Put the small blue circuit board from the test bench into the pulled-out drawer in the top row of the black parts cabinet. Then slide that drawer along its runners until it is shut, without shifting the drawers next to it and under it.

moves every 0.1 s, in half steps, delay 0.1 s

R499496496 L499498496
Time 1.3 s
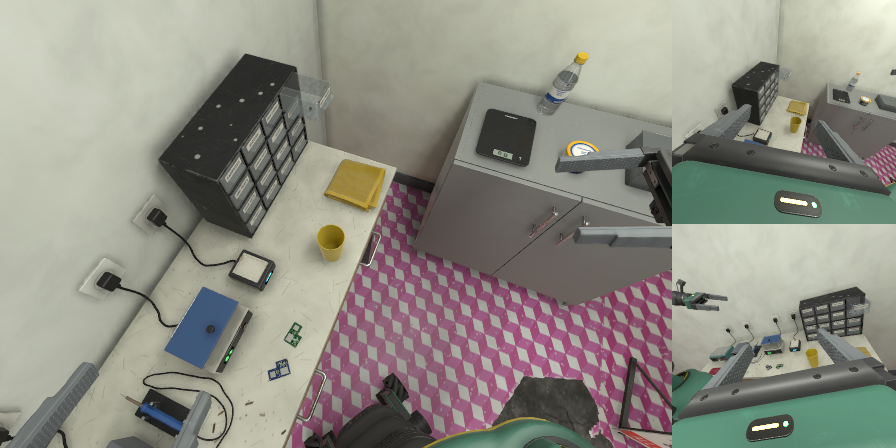C562 R574598309404525513515509598110e604554236 L448592252515542589597510479110e505547155

B501497503
B502490513
R500498500 B505479525
B508469537
B510460548
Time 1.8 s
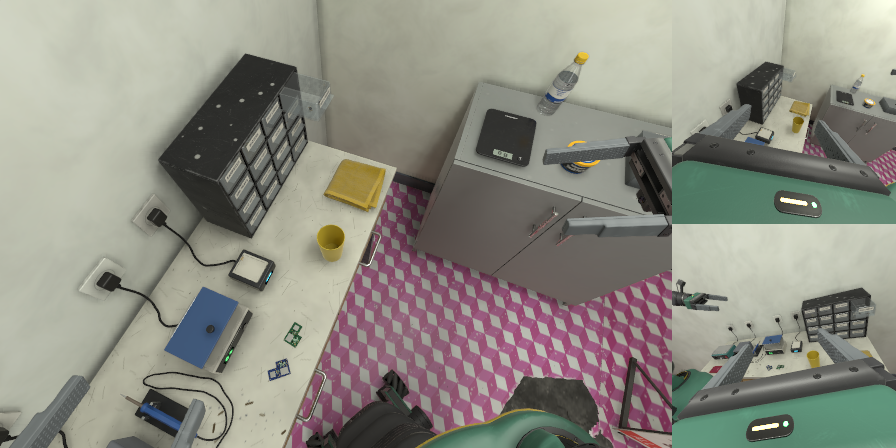C562 R569597313404526508510509599110e605554242 L447592249510542590598510484110e509547157

B512453557
B514447565
B516443571
B517441574
B518440575
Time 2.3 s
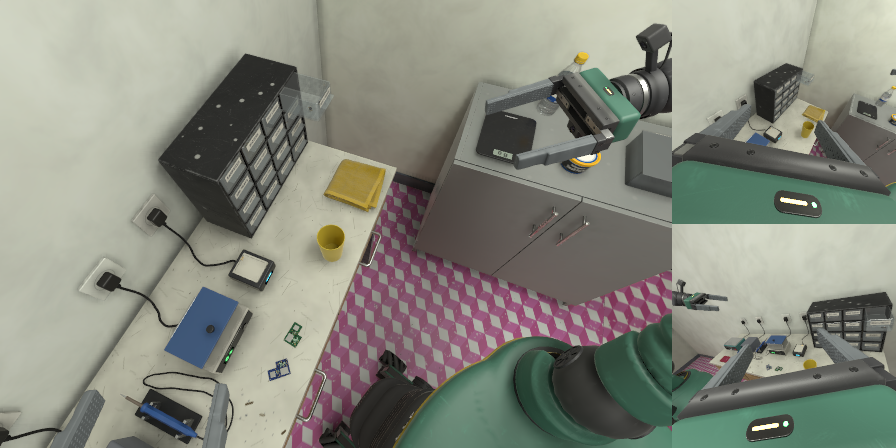C562 R556598341405525484486509599110e606554276 L452592249488542590599511508110e532547171

B518440574
B517442571
B515447566
B513453559
B511459550
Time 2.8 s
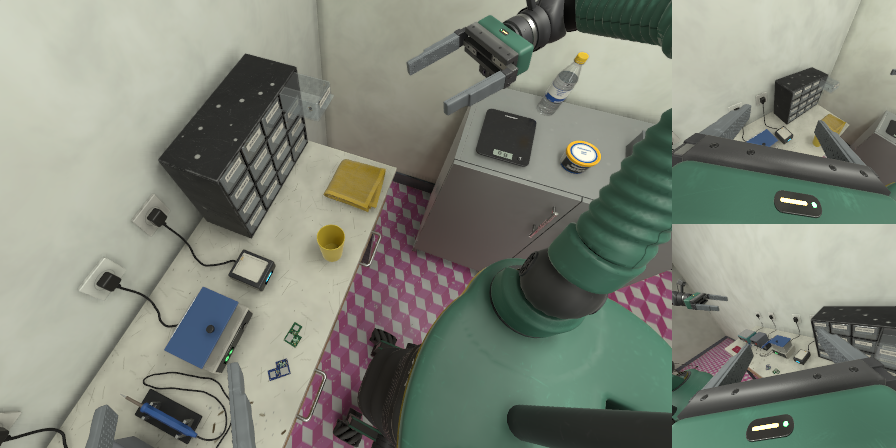C562 R531599366412525459460510591110e596554316 L455592250465543583593511534110e554547196

B508468540
B505478528
B503488515
hold
hold
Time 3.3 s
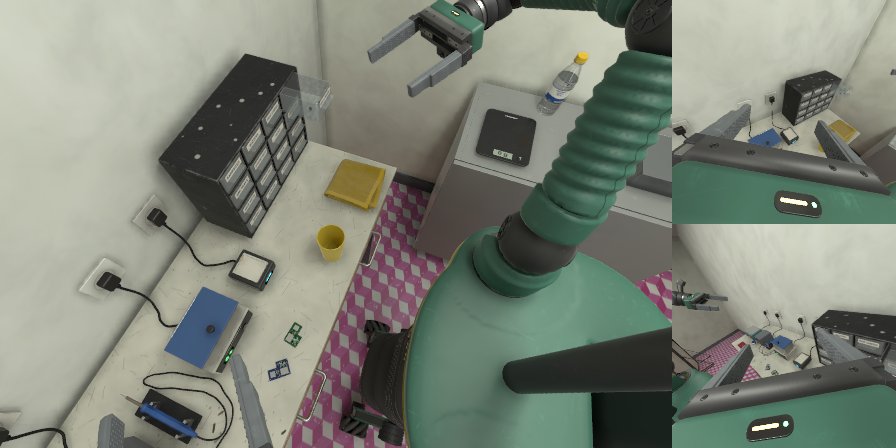C562 R518598374418525449450510586110e587553333 L456592250455543579589511545110e561547209

hold
hold
hold
hold
hold
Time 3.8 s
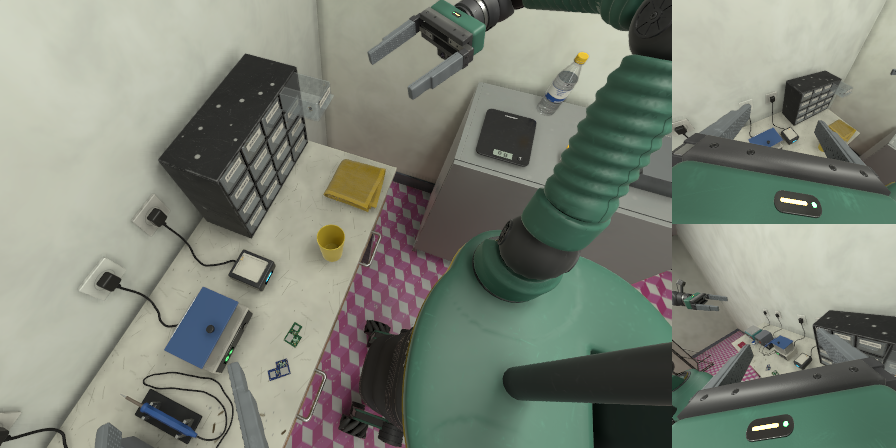C562 R518598372417525450450509586110e587553334 L456592249456542579589510544110e561547209

hold
hold
hold
R489512484501500496465 L501498496
R477528469502500491500
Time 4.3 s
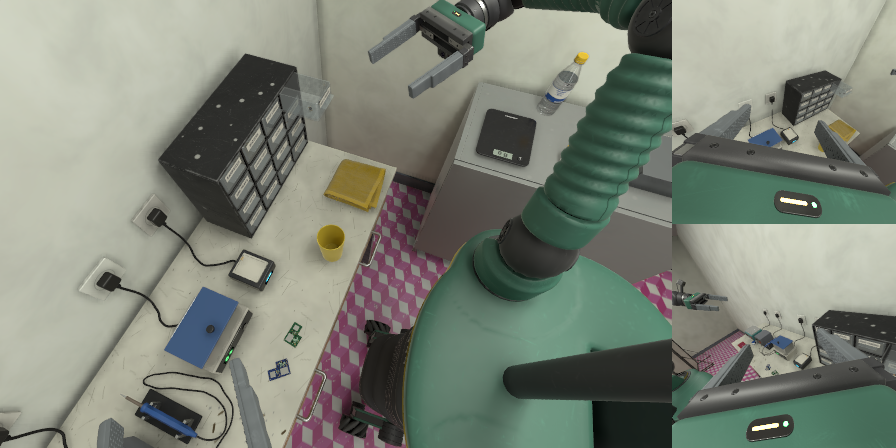C562 R518598372417526450450509586110e587554335 L456592249456542579589510544110e561547209

R462546453504500484500
R452556441507498481500
R448564432507498479500
R447566428506498478500
R449566429509498479500
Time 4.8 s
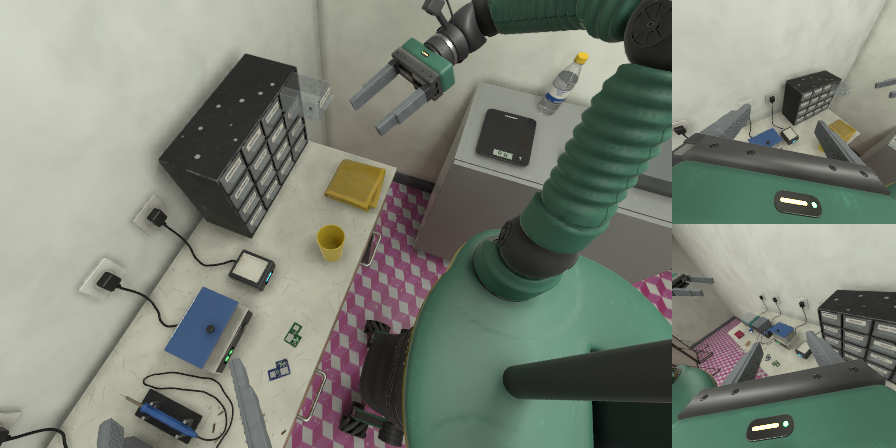C562 R507613359423539450451514586075e581550327 L456592249456542579589510544110e562547209

R449566429509498479500
R451568429509498479500
R453568428509498479500
R455568428509500479500
R457568427509502481500
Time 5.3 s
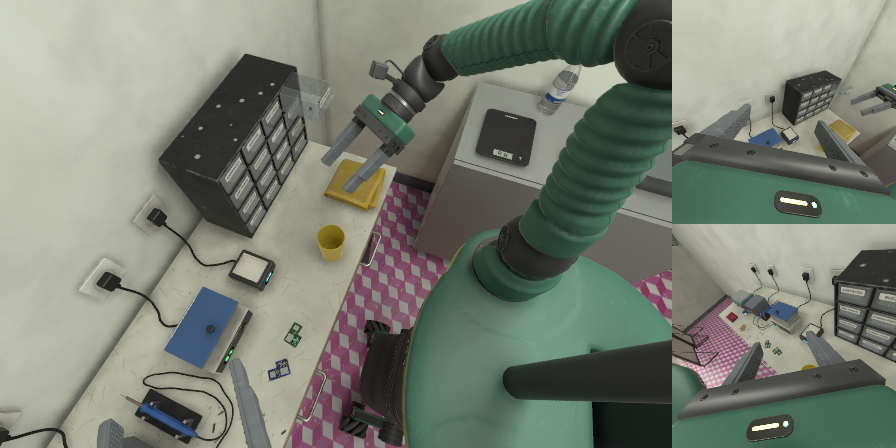C562 R493632340433556452452517586075e574548320 L456592249456542579589510544110e562547209

R461568426510502483500
R462566423510502483500
R464566423512502482500
R466566422512504482500e483504515
R467564420512504484500
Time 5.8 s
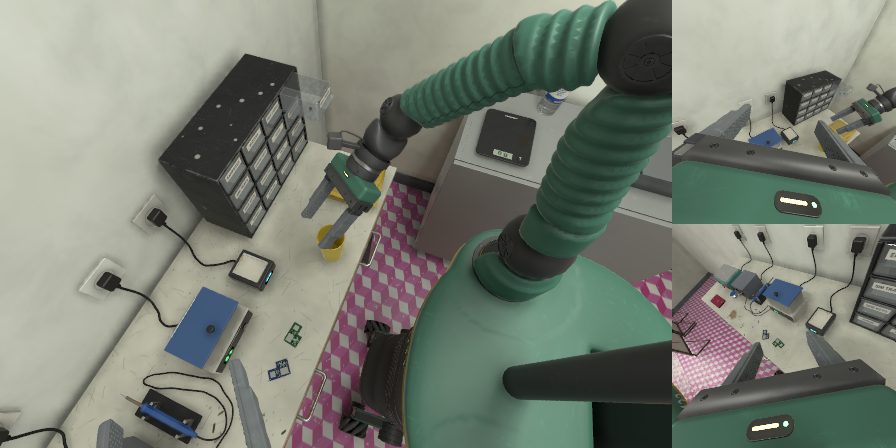C562 R482651320443571458456517588075e569548319 L456592249456542579589510544110e562547209

R471560419511504487500
R474558416511506489500
R474558414512506490500
R477556411512506492500
R479554410512508492500
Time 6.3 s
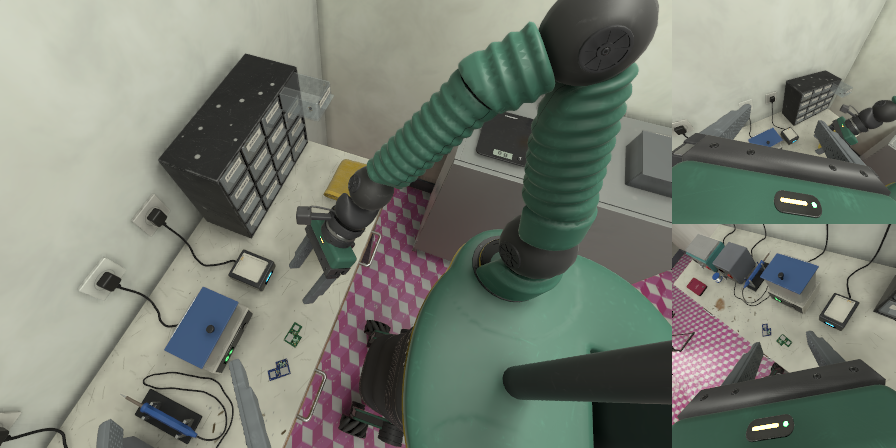C562 R475668298451581468461512591075e559552327 L456592249456542579589510545110e562547209

R483552409513508494500e405552533
R482552407513508496500e393562520
R483550411512510499500e392566499
R486546421510510499500
R491534438507508502500
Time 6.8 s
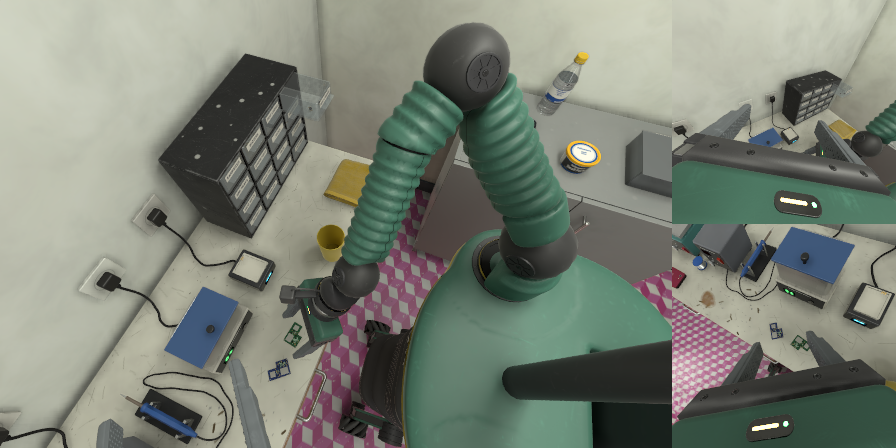C562 R470683275452586481468503595075e534566333 L456592249456542579589510545110e562547209

R494522458505506503500
R498510480
hold
hold
hold
